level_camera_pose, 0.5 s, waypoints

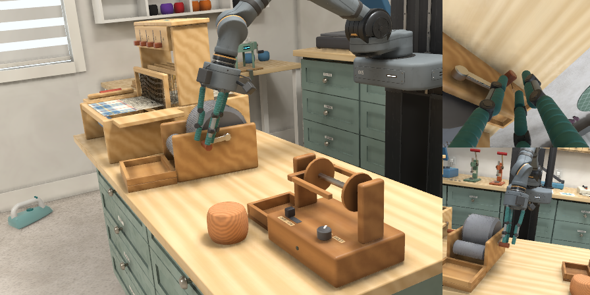R -71 344 1253, -31 94 -10, 31 0 -95, 31. Camera 479, -2 29 96, 100 9 0
R482586563469594490531500405031

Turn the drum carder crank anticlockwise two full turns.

R489597565480598493531499405031
